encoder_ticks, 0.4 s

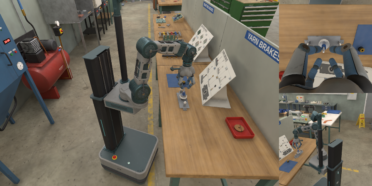R joints 35 -80 4 107 1 67 -22, 440 143 139, 3 2 -100, 41 91 2, 41, tips 0 -30 158, 30 0 158, 0 30 157, -30 0 157. Torso joints 579. Base. Camera 561 -870 827, -34 72 -61, 92 40 -4
2450,1134,2094,3266,2062,2812,1796,41,0,-30,158,30,0,158,0,30,157,-30,0,157,579,0,0,2048

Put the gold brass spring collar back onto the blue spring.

2386,1006,2037,3337,2197,2645,1872,41,0,-30,158,30,0,158,0,30,157,-31,0,157,579,0,0,2048
